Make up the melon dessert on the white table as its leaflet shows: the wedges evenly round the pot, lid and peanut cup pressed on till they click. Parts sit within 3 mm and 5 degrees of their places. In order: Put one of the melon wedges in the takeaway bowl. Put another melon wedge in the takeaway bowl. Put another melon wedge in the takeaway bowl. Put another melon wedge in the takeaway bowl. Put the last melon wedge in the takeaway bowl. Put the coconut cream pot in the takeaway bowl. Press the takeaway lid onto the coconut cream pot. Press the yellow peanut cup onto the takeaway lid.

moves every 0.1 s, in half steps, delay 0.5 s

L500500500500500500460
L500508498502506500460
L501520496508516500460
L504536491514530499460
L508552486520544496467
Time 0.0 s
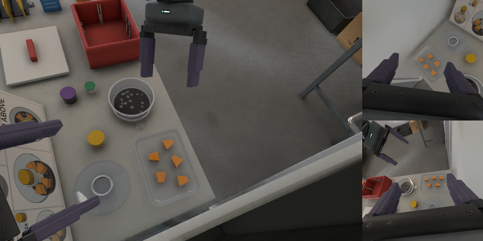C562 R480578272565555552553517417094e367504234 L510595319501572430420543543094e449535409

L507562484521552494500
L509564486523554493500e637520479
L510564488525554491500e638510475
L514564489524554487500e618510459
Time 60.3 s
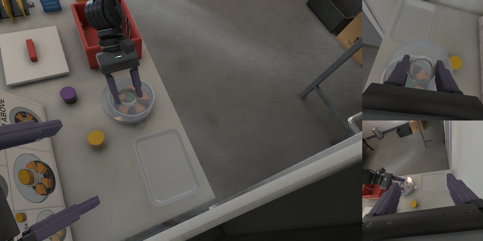C562 R480578272565555552553517417094e367504234 L489647343532572438411500454052e512540397

hold
L500510500
L500520500
L500522500
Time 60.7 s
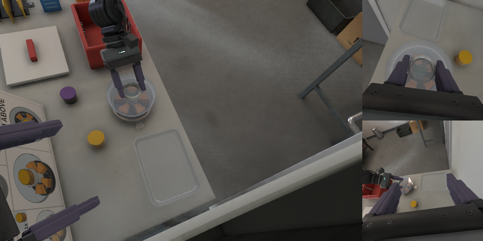C562 R480578272565555552553517417094e367504234 L490651346533572439412500452052e509541398

L500520500
L500518500
L500524500
hold
hold
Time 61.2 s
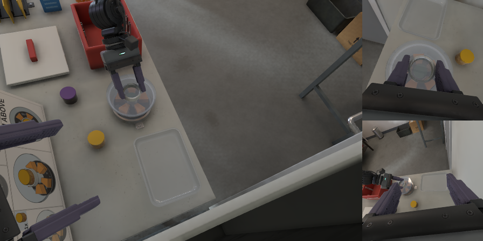C562 R480578272565555552553517417094e367504234 L490654346533572439412500452052e506543397

L500516500
L500508500
L500500500
L500494500
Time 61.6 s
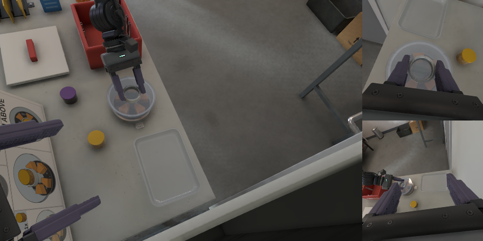C562 R480578272565555552553517417094e367504234 L490655346534570438412500452052e504543396

L500492500
hold
hold
L500498500
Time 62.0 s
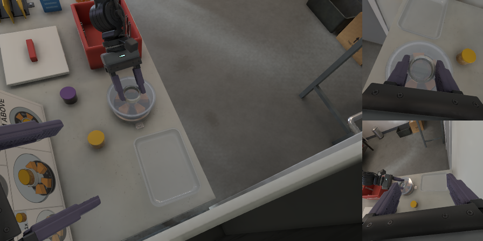C562 R480578272565555552553517417094e367504234 L490655346534571438412500452052e505543397

hold
L500502500
L500506500500500500512
hold
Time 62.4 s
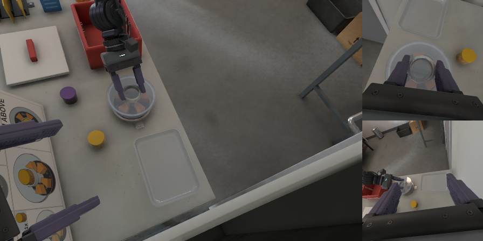C562 R480578272565555552553517417094e367504234 L490654346533572439412500452052e507543397

hold
hold
hold
hold
hold
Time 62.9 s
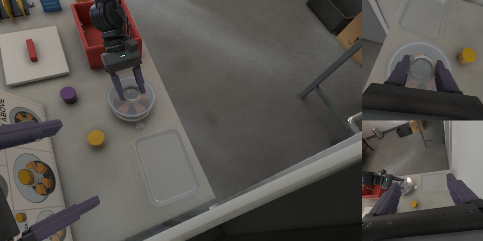C562 R480578272565555552553517417094e367504234 L490655346533572439412500452052e506543397

hold
L497482496
L492466489
L477466468
L460474441500500500496
L448486421
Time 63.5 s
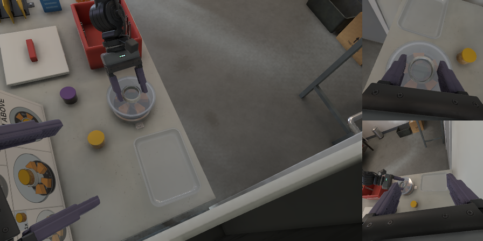C562 R480578272565555552553517417094e367504234 L490655346533572439412500452064e506543397

L443496417e468530459
L441500416
L443504417
L454526433
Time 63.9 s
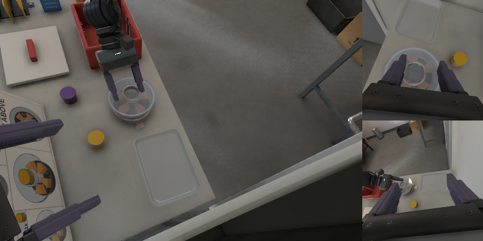C562 R480578272565555552553517417094e367504234 L484647337533572439412500452064e508542396

L466548452
L481550475
L495538493
L502522502
